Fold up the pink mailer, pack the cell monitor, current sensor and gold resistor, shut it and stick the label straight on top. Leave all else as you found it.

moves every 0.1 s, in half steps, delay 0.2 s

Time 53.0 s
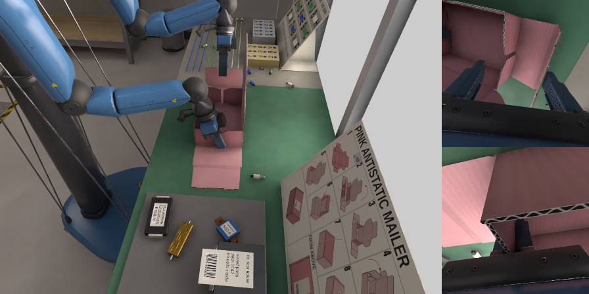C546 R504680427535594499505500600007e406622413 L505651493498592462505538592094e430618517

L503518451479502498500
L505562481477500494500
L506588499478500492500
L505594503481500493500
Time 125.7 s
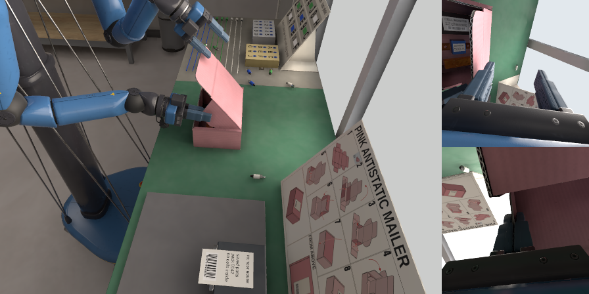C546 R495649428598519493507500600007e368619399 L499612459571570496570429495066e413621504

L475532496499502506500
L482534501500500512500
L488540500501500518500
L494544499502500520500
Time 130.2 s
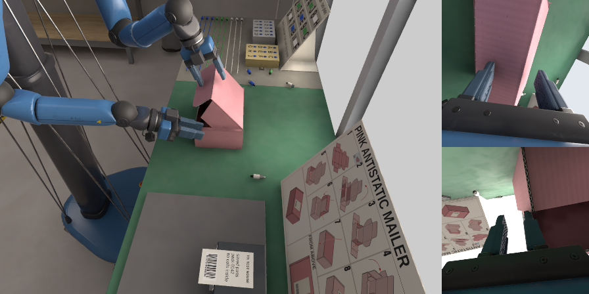C546 R489658421592537510490499599029e358617407 L497638456538593498592462494066e420619502

L512534500498500502500
L510532500
L504530501499500496500
L500526502498500490500
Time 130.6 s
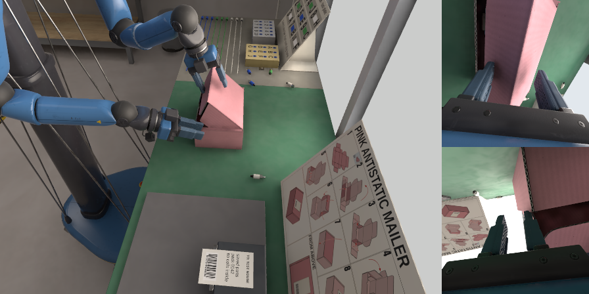C546 R489658421592537510490499599029e358617407 L498644456535594498593465494066e419620502

L496526503500500488500
L494526501500500486500
L490528502500500486500
L488526502500500488500
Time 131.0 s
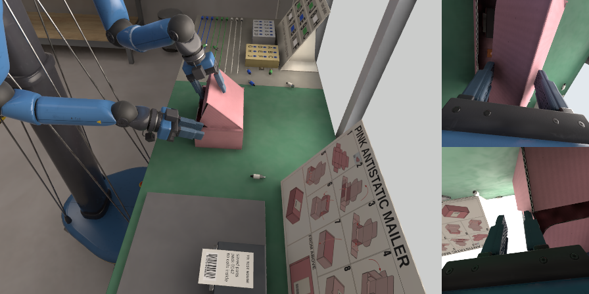C546 R489658421592537510490499599029e358617407 L496649456542591498591458494067e413621506

L494518501499500494500
hold
L502504502500500500500
hold
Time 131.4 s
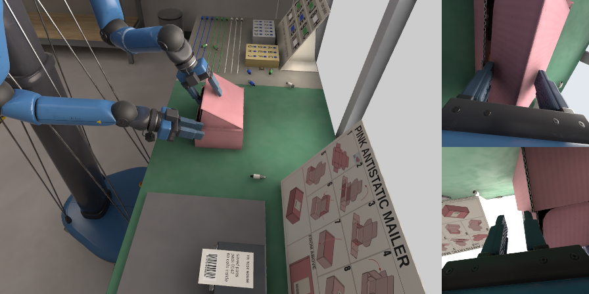C546 R489658421592537510490499599029e358617407 L494653456548587497587451495067e409622509

hold
L496512499499500504500
L485522497499500506500
L475520496499500508500
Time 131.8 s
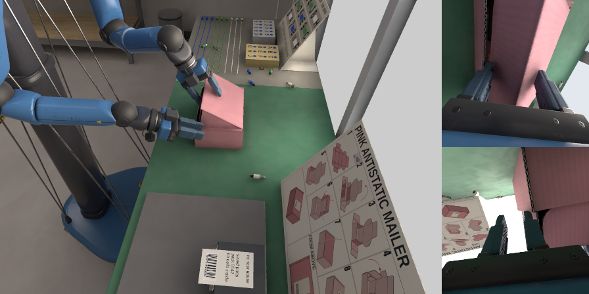C546 R489658421592537510490498599029e358617407 L494653456549587497587451495067e408622510

L469514499500500512500
L478520502501500518500
L490528500501500526500
L500526500501500526500
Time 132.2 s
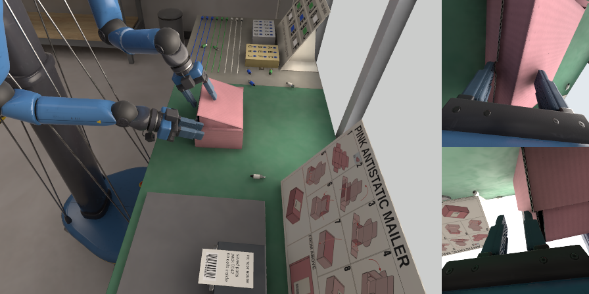C546 R489658421592537510490499599029e358617407 L488657456543590497590457495067e407622510

L504514499501500516500
L506506501
hold
R504502501500500500500 L504502499
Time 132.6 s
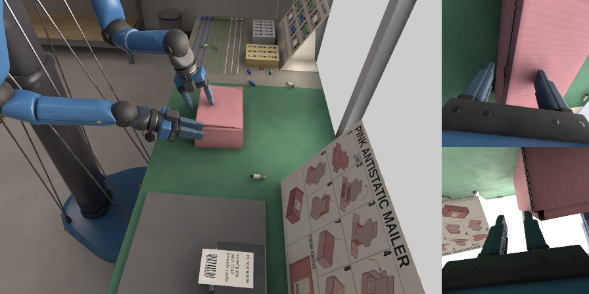C546 R489658421592537510490499599029e358617407 L487661455529596498595471495066e411622508

hold
hold
R500502500
hold
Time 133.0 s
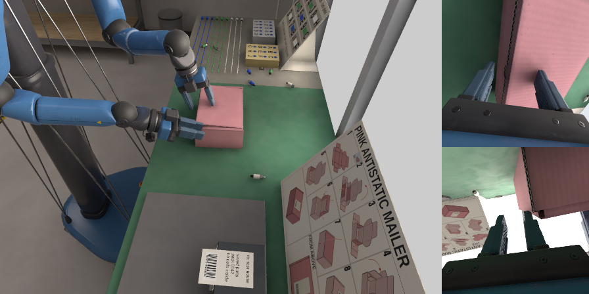C546 R489658421593536510490498599029e358617407 L487661455529596498596471495066e411622508

hold
L500510500501500506500
L498520500500500510500
L500518500
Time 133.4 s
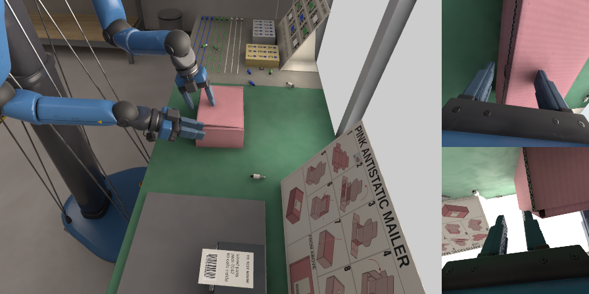C546 R489658421592537510490498599029e358617407 L487661455529596498596471495066e412622507

L500508500500502502500
hold
L500502500500500502500
hold
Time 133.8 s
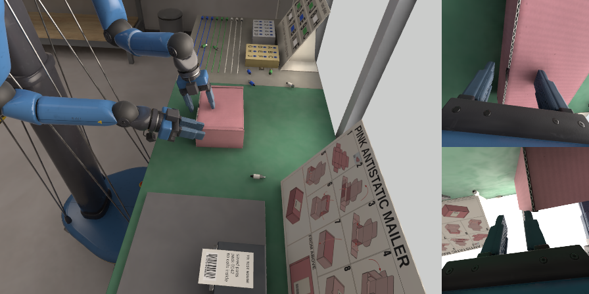C546 R489658421592537510490498599029e358617407 L487664455525597498597475494066e412621507

hold
R500500502499498504500 L500500500500500500506
R502496502497496507500 L500496500
R504494501497496505500 L500492500
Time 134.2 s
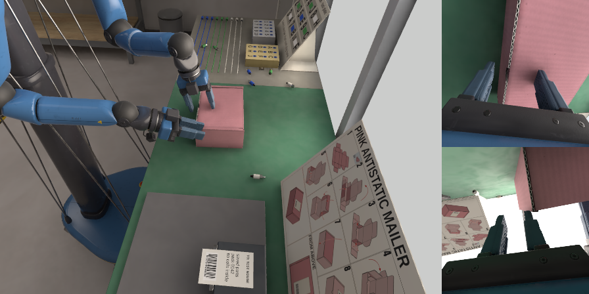C546 R489658421592537510490498599029e358617407 L487663455525597498597475494066e413621507

R504488501497496505500 L500486500
R495474497501500504500 L500468500
R492458487509506505500 L502450502
R507464462522520508500 L513448506500496502500
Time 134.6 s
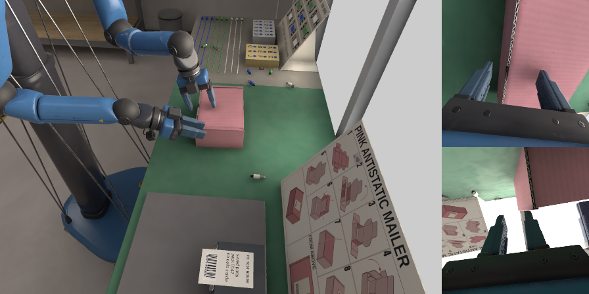C546 R490656421590541512487500599030e358617408 L487661455524597499597476494072e413621506

R529474436535534514500 L527458514498492502500
R537482424542540517500 L546472520496486503500
R537486420544542517500 L562482528496482503500
R528490418547538512500 L566486531496480503500
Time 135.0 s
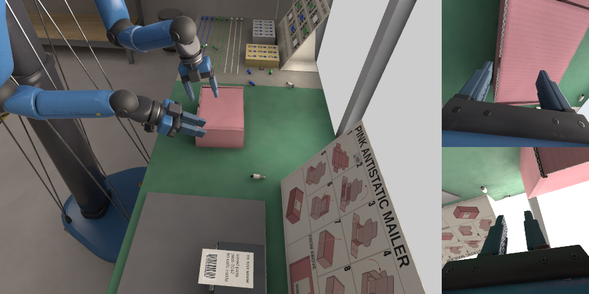C546 R493649411588547505506480598030e363619412 L491651458524597498597476499072e419620504

R517496416552536507500 L566486531496480503500
R509500415554532505500 L564484531496480503500
R505500414553530503500 L560484528496480503500
R503504412555530502500 L535490516
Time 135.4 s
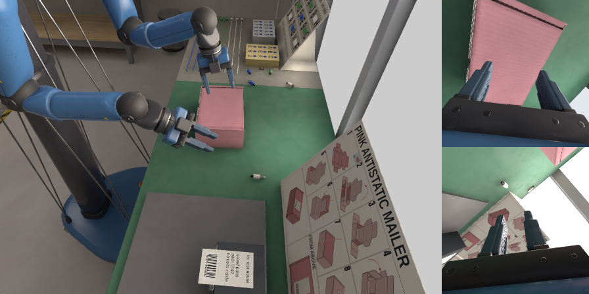C546 R498648393584554500534447578030e374621416 L506648464521598499597479514072e429616502

R503504412555530500500 L511496506500496500500
R501504413555530500500
R499504415553528501500
R497504415544524498500
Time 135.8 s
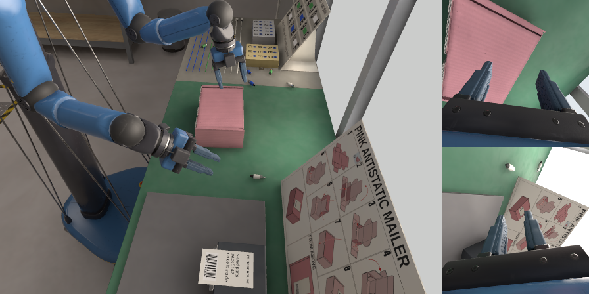C546 R499648373584554504548422540030e385623415 L513646467520598499596481522072e433615501

R492508418536520496500
R483512418527514491500
R477516417518510487500 L500500500
R469518416509506482500
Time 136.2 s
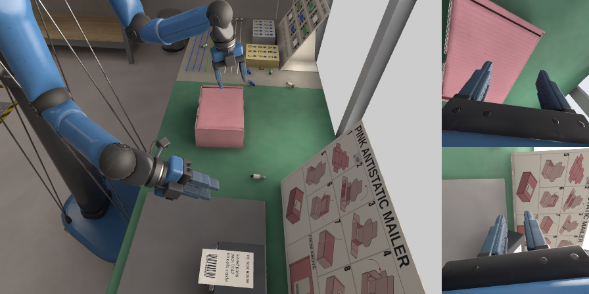C546 R498650355586550507550413504030e393623408 L513646467520598499596480522072e433615501

R463520417500502480500
R461520420498500480500
R464520421498500480500
R464522421498502480500
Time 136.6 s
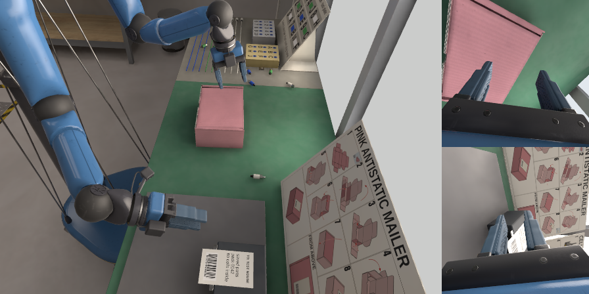C546 R491654336593536507537407497030e397622399 L513646467520598499596480522072e433615501

R465520427497502482500
R478510455498500490500
R493502485
R500500500500500500500
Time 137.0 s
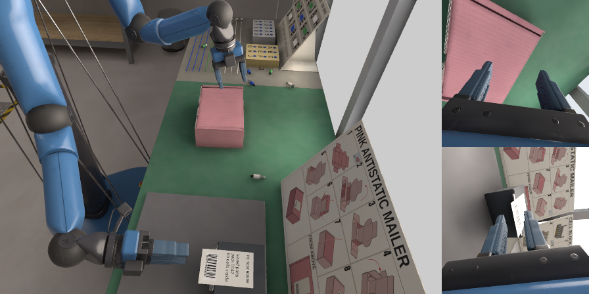C546 R483658320597523506523403498030e399619387 L513646467520598499596480522072e433615501

hold
hold
hold
hold
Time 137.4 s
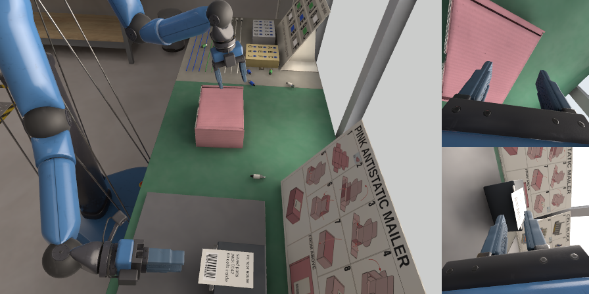C546 R483658319597522507522402498030e400619386 L513646467520598499596480522072e433615501

R500502500 L500500498
R502502502
hold
hold
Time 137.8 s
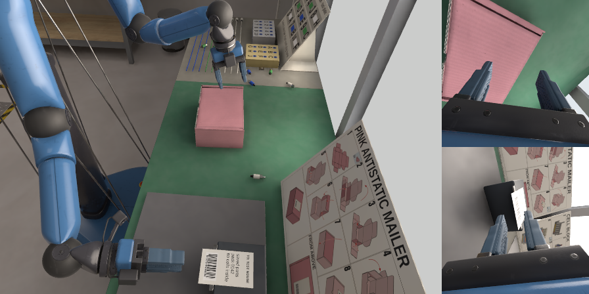C546 R483658319597522507522403498030e400619386 L513646467520598499596480522072e433615501

L500500500
hold
R506502499499500494500 L500500500
R522508498497500482500
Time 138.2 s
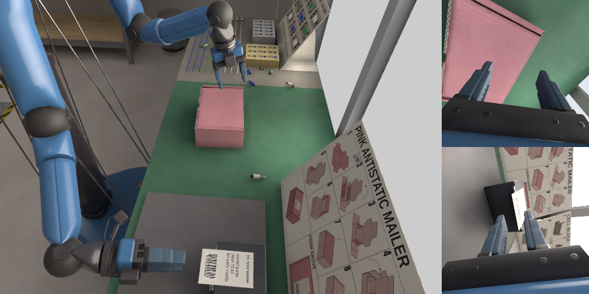C546 R483658319597522507522403498030e400619386 L513646467520598499596480522072e433615501

R534510496498502476500
R542510495498502478500
R542508495499502484500
R536502496
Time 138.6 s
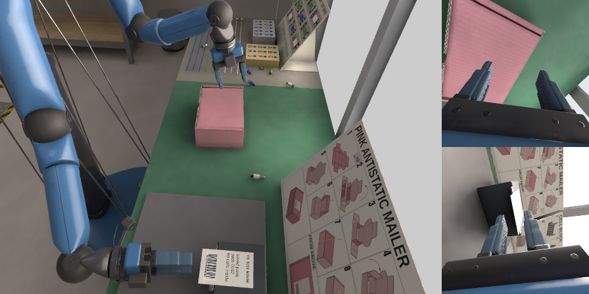C546 R490660318600507506507400500030e404616379 L513646467520598499596480522072e433615501

R522500498500500498500
R508498501
hold
hold
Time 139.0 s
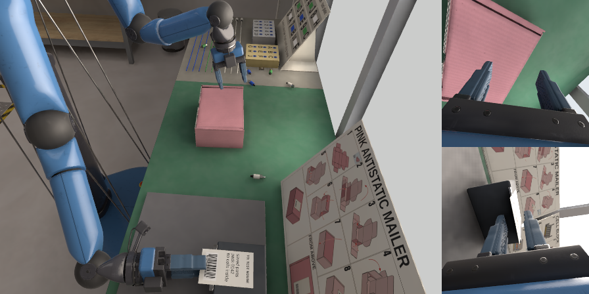C546 R495661318600503505503400500030e408614375 L513646467520598499596480522072e433615501

hold
R500500500500500500470 L500500500500500500460
L500500500500500500460
R500500500 L500500500500500500460
L500498500500500500460
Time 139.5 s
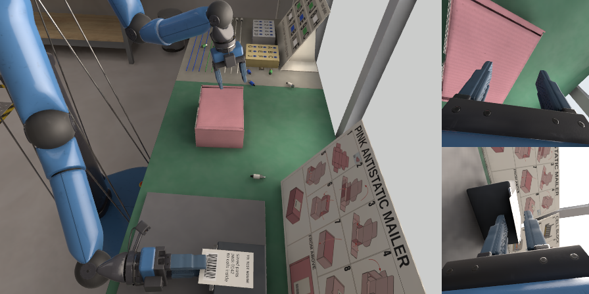C546 R495661318600504505504400500024e408614375 L513646467520598499596480522067e433615501

L500498500500500500460
L500500500500500500463
hold
hold
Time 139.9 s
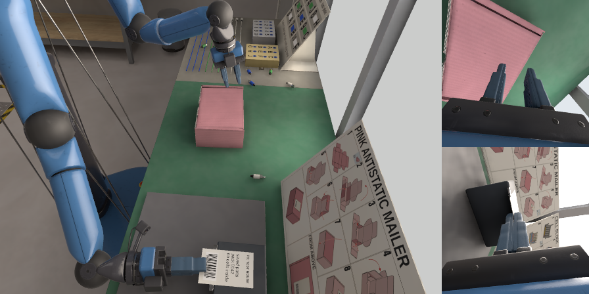C546 R495660318600503505503400500000e408614374 L513646467520598499596480522031e433615501

hold
hold
R496496501
R490484502
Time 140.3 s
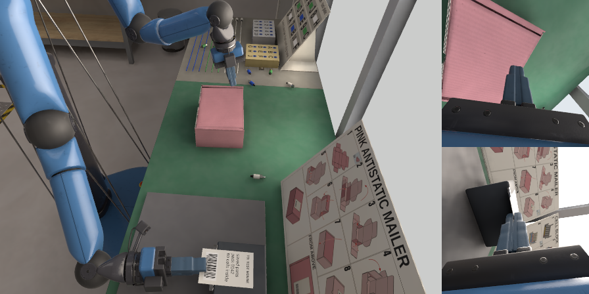C546 R495660318600503505503400500000e408614374 L513646467520598499596480522000e433615501

R484464501
R482444501
R486434502
R492436501
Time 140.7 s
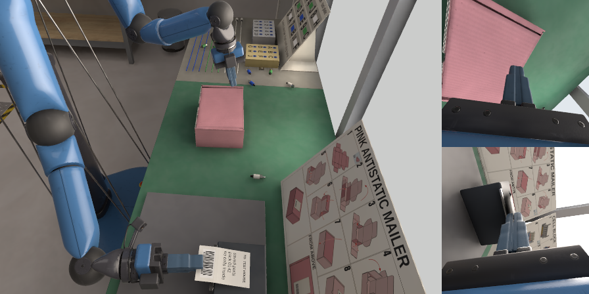C546 R493653318600504505504400500000e404617381 L513646467520598499596480522000e433615501

R498452500
R502478500
hold
hold
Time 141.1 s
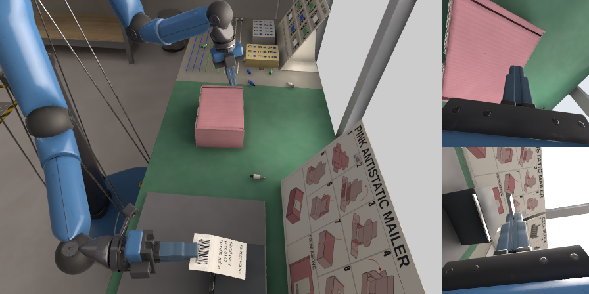C546 R491643318600504505504400500000e402619385 L513646467520598499596480522000e433615501

hold
hold
hold
R498498500 L498498502
